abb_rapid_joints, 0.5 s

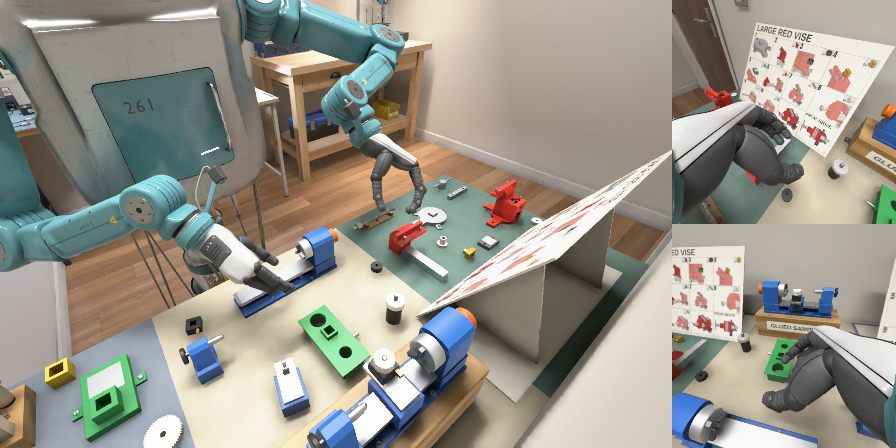R joints 18 14 -46 113 7 -62 73, 422 40 111, 3 65 -76, 99 -10 -5, 34, tips 15 13 124, 15 80 125, 6 44 74. L joints 46 68 -67 132 17 -76 146, 457 278 168, 47 -43 -77, -50 -85 16, 43, tips 15 -18 124, 24 -76 125, 6 -76 125. Torso joints 365. Base. Camera 790 -99 503, -65 46 -61, 60 80 -3
T_ROB_R: MoveAbsJ [17.6,13.7,-45.5,113.2,6.8,-62.5,73.2], vmax, fine, tool0;
T_ROB_R: g_MoveTo 34.3;
T_ROB_R: Set_thumb [15.0,12.7,124.1];
T_ROB_R: Set_index [15.3,80.4,125.4];
T_ROB_R: Set_middle [6.4,43.6,73.8];
T_ROB_L: MoveAbsJ [45.8,67.6,-67.4,132.0,16.8,-76.1,145.6], vmax, fine, tool0;
T_ROB_L: g_MoveTo 42.8;
T_ROB_L: Set_thumb [15.1,-18.1,124.0];
T_ROB_L: Set_index [23.8,-75.8,125.4];
T_ROB_L: Set_middle [6.4,-75.9,125.1];
Set_torso [365.0];
Set_base [0.0,0.0,0.0];

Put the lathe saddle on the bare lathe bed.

T_ROB_R: g_MoveTo 34.6;
T_ROB_R: Set_thumb [15.2,12.2,124.2];
T_ROB_R: Set_index [15.0,81.1,125.2];
T_ROB_R: Set_middle [6.4,43.6,73.1];
T_ROB_L: MoveAbsJ [39.3,65.1,-72.2,133.1,-1.6,-81.9,149.5], vmax, fine, tool0;
T_ROB_L: g_MoveTo 42.5;
T_ROB_L: Set_thumb [14.8,-17.9,124.0];
